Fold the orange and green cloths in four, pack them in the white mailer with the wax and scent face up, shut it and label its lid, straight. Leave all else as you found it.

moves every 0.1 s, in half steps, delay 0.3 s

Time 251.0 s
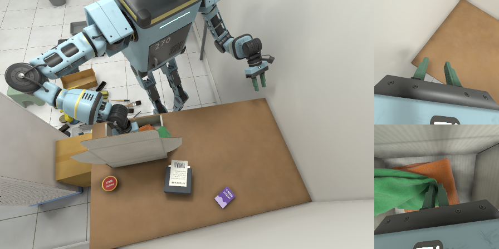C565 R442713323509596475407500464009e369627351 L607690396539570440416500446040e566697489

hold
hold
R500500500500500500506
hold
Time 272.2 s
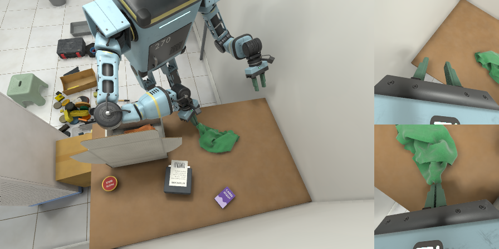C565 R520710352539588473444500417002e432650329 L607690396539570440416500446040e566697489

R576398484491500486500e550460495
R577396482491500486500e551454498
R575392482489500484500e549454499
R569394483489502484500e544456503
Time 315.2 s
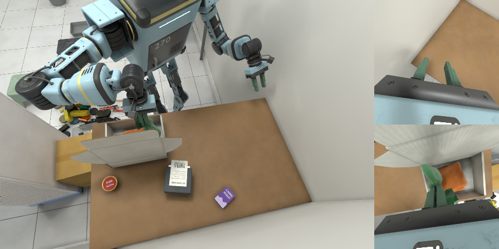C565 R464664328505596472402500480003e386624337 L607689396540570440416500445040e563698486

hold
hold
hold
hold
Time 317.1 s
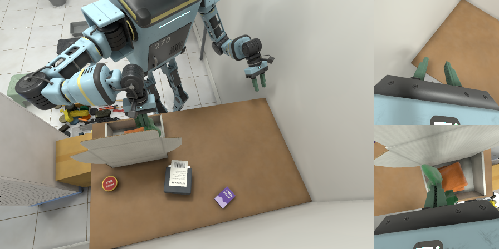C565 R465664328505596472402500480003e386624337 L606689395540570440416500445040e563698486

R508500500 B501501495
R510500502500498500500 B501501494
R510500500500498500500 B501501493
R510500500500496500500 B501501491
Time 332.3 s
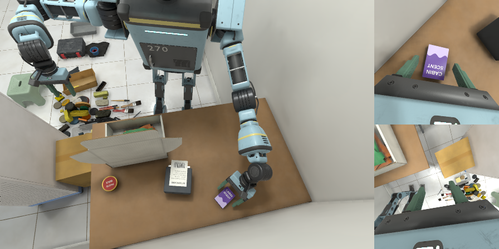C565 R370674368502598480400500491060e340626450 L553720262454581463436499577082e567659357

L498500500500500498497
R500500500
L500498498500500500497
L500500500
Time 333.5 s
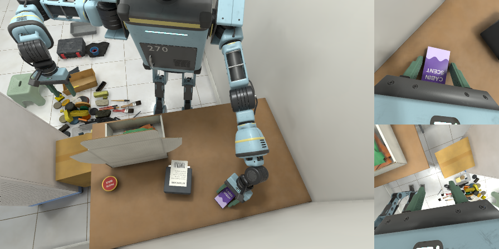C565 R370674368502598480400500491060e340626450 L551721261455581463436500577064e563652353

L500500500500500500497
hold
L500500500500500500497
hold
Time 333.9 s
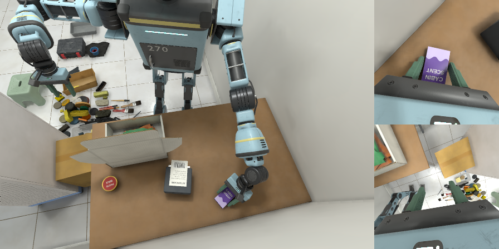C565 R370674368502598480400500491060e340626450 L551721261455581463436500577058e563652353

L500500500500500500497
hold
L500500500500500500497
hold
L500500500500500500497
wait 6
L506490501e519540518
L509480506
L512478512
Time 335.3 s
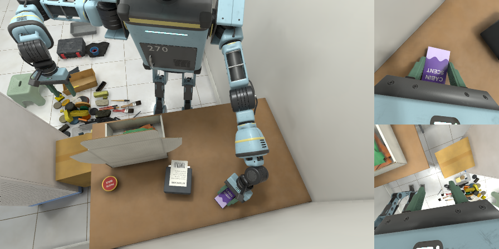C565 R370674368502598480400500491060e340626450 L551721261455581463436500577054e563652353

L510474512
L508474510
L508474510
L510476510500498502500
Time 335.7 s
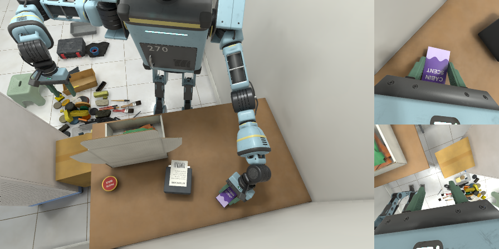C565 R370674368502598480400500491060e340626450 L553717262455581463436500577054e569663359

L509476514
L500474531500498500500
L491470547500496500500
L486472560502494500500
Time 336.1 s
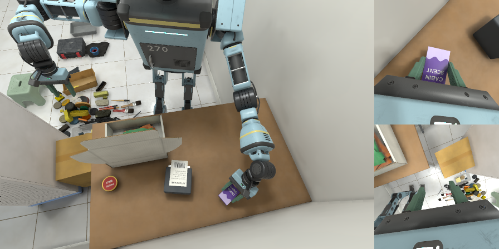C565 R370674368502598480400500491060e340626450 L556711264455581462436500577054e573667363

L476474571502492500500
L464482581502490498500
L458484592502488498500
L452482601502488500500
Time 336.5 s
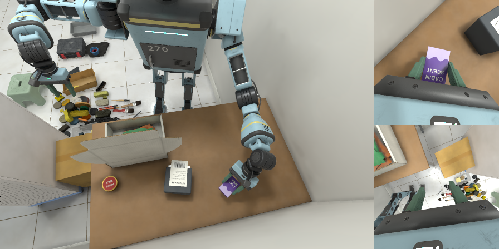C565 R370674368502598480400500491060e340626450 L554705275457581461433500574054e580678374

L448480608502488500500
L446478608504486499500
L443474605504486499500
L439470602502488498500
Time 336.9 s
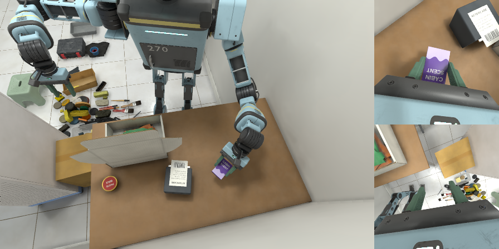C565 R370674368502598480400500491060e340626450 L545702296461582458426500568054e584689389

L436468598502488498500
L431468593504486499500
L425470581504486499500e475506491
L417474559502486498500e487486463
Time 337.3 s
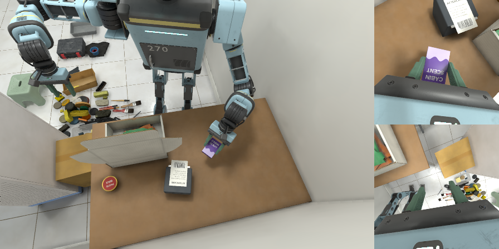C565 R370674368502598480400500491060e340626450 L533696319467584456420500560054e583694398

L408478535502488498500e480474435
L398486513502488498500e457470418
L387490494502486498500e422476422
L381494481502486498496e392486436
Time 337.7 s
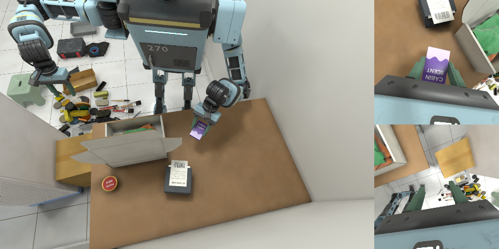C565 R370674368502598480400500491060e340626450 L513690335473585454413500550054e578693391

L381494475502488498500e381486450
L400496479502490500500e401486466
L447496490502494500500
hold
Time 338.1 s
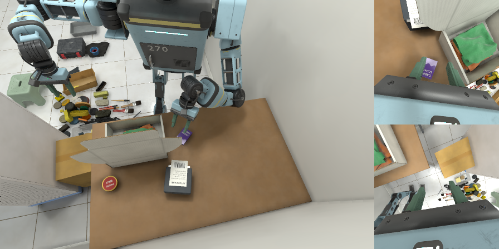C565 R370674368502598480400500491060e340626450 L489688332480586454409500541047e557689377

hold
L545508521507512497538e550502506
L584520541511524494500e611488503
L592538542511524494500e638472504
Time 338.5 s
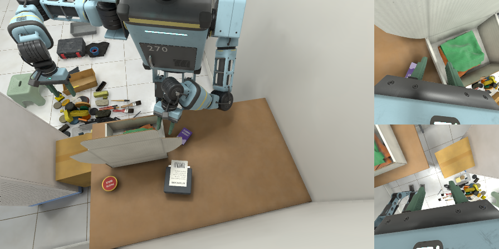C565 R370674368502598480400500491060e340626450 L482688331481587454407500538047e550688375

L573556535511518494500e619474517
L539584520507512495500e577498535
L513598507504506499500
L502568500
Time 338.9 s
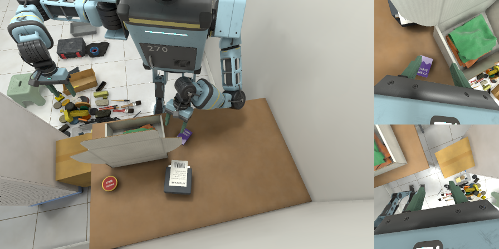C565 R371674368502598479400500491060e340626450 L498695339479591464414500551085e574684377

hold
hold
L500500500
L500504498
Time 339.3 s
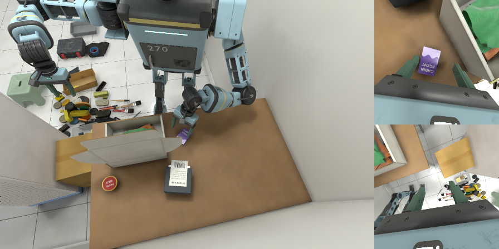C565 R370674368502598480400500491060e340626450 L500709339478591466416500554085e580686383

L507526495500502500500
L516548493500504500500
L520560492500504500500
L520556490500504500466
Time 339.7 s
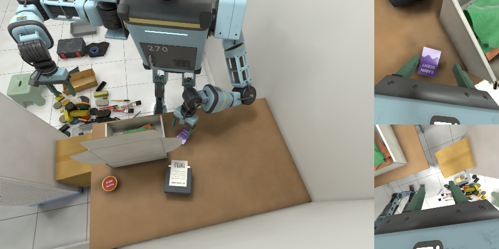C565 R370674368502598480400500491060e340626450 L500711339478591466416500554085e581687384

L510534490
L500512490
hold
hold
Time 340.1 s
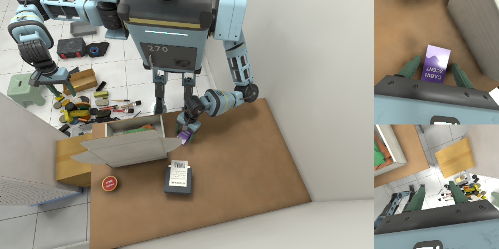C565 R370674368502598480400500491060e340626450 L504722337477592467417500556065e584688388

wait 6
L500500502
hold
hold
hold
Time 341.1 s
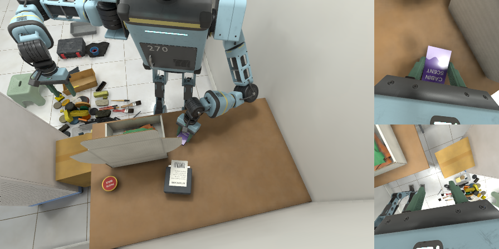C565 R370674368502598480400500491060e340626450 L503722336477591467417500556054e584688388

L500490500500500500495
L500480500
L500464500
L500448500
L502426502
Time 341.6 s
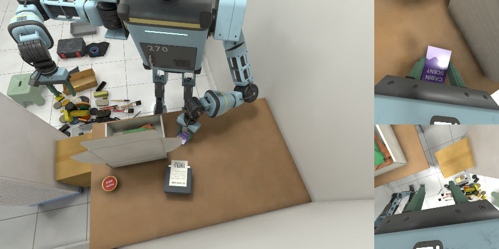C565 R370674368502598480400500491060e340626450 L503720336477591467417500556053e584688387

L502410502
L500404502
L494410501500498500500e483468454
L476428497500496500500e476458444
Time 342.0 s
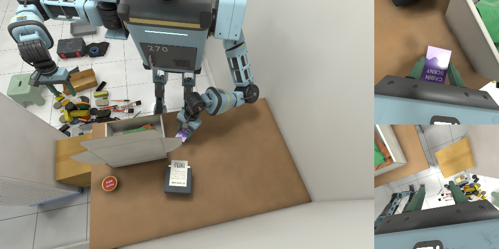C565 R370674368502598480400500491060e340626450 L504708337477591466417500556053e583684382

L455446491500492500500e464450436
L432472483500488500500e448446433
L417490478500486500500e432456442
L407496476500486500500e413474457
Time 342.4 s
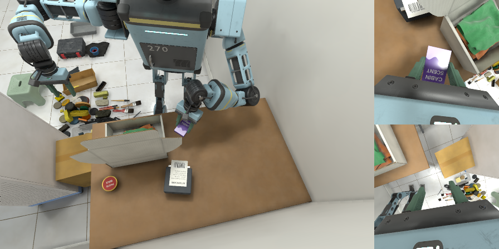C565 R370674368502598480400500491060e340626450 L499689336478591466416500554053e577675370

L405496477500484500500
L405498477498484500500
L408498478498486502500
L420508480500488502500
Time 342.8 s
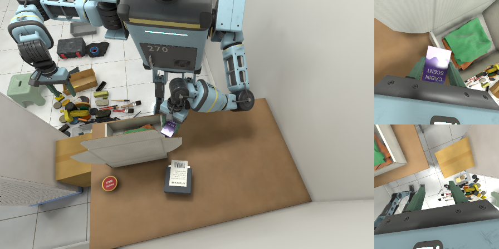C565 R370674368502598480400500491060e340626450 L482688332482592464411500545053e559669360

L434518481500490500500
L454536487498492500500
L469552490498494502500
L485568493
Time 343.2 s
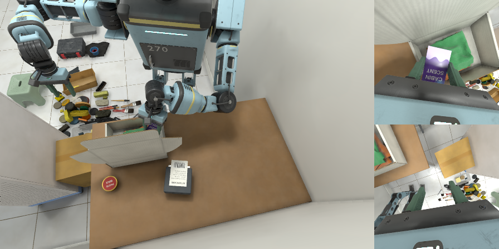C565 R370674368502598480400500491060e340626450 L464689327486592463407500536053e541667359

L495576495e505524515
L498578498
L500572498500500500513
L500546500
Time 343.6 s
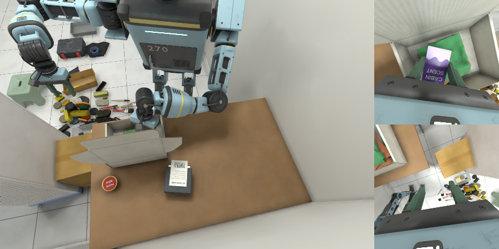C565 R370674368502598480400500491060e340626450 L458703325487591461405500532053e538671362

hold
hold
hold
hold
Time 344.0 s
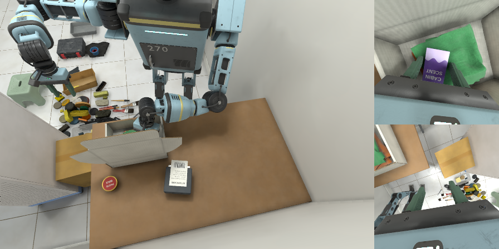C565 R370674368502598480400500491060e340626450 L457713325487591461405500532066e539675364

L500492500
L500448502
L501400504
L509382506e498454469
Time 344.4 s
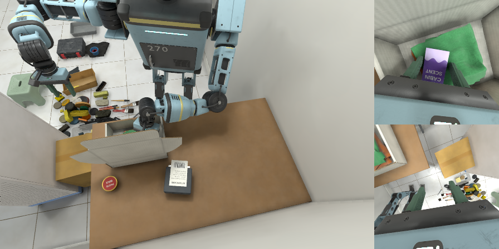C565 R370674368502598480400500491060e340626450 L458712325487591461405500532066e539675364

L523394509502502500495e510456471
L552420514502508500500e543470480
L582442520500514500495e586466478
L604464522500516498497e620456479
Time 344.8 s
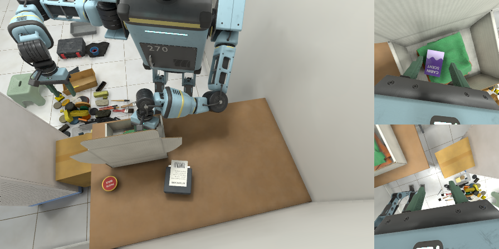C565 R370674368502598480400500491060e340626450 L460690326486591462406500533064e539667359

L615472525500518498500e632460493
L617474527502518500500e637458508
L619476529502518500500e636464524
L619474527502518500500
